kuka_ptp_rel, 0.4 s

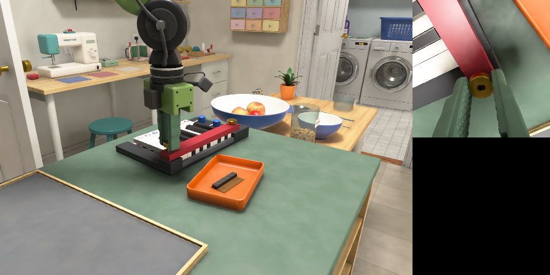R joints -3 33 109 0 39 -40, 795 32 895, 0 0 -100, 68 -74 0, 23. Torso joints 531. Camera 910 -559 1158, -6 93 -37, 100 7 1

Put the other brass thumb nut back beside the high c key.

PTP_REL {A1 -0.01, A2 0.30, A3 0.20, A4 -0.01, A5 -0.48, A6 0.02}
GRIP(14.6)
